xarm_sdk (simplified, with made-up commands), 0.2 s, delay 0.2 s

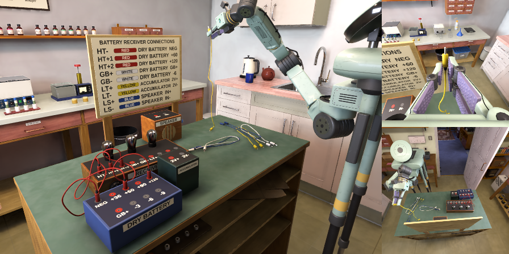R 785 130 489, 90 -16 -41, -18 -98 0, 10. Base. Camera -72 1071 482, 68 -64 -35, -68 -73 1
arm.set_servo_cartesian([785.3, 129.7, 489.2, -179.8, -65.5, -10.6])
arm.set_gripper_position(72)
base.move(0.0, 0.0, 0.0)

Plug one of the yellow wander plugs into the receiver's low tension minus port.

arm.set_servo_cartesian([711.8, 162.9, 447.7, -153.6, -57.3, -37.4])
arm.set_gripper_position(2)
